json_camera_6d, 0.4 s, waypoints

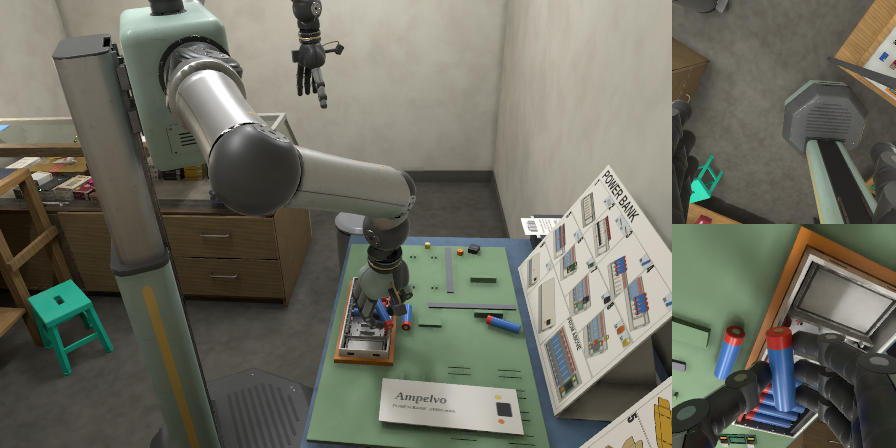R 91 170 1028, 4 71 70, -94 26 -21, 14, tips 0 -17 145, 23 14 146, 0 14 146, -23 14 146. L -59 -362 1498, 7 86 50, 34 45 -83, 126, tips 0 76 145, 23 -74 147, 0 -74 147, -23 -74 147. Base. Camera 735, -7 -86 -50
{"right": {"position": [0.091, 0.170, 1.028], "rotation": [0.326, 0.658, -0.679, -0.945, 0.255, -0.206], "gripper": 0.014, "thumb": [0.000, -0.017, 0.145], "index": [0.023, 0.014, 0.146], "middle": [0.000, 0.014, 0.146], "ring": [-0.023, 0.014, 0.146]}, "left": {"position": [-0.059, -0.362, 1.498], "rotation": [0.939, -0.224, 0.260, 0.337, 0.452, -0.826], "gripper": 0.126, "thumb": [0.000, 0.076, 0.145], "index": [0.023, -0.074, 0.147], "middle": [0.000, -0.074, 0.147], "ring": [-0.023, -0.074, 0.147]}, "base": [0.000, 0.000, 0.000]}

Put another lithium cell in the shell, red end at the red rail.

{"right": {"position": [0.076, 0.166, 1.046], "rotation": [0.815, 0.377, -0.440, -0.577, 0.602, -0.552], "gripper": 0.000, "thumb": [0.000, -0.006, 0.141], "index": [0.023, 0.008, 0.144], "middle": [0.000, 0.008, 0.144], "ring": [-0.023, 0.009, 0.145]}, "left": {"position": [-0.060, -0.362, 1.498], "rotation": [0.939, -0.226, 0.259, 0.336, 0.452, -0.827], "gripper": 0.126, "thumb": [0.000, 0.076, 0.145], "index": [0.023, -0.074, 0.147], "middle": [0.000, -0.074, 0.147], "ring": [-0.023, -0.074, 0.147]}, "base": [0.000, 0.000, 0.001]}
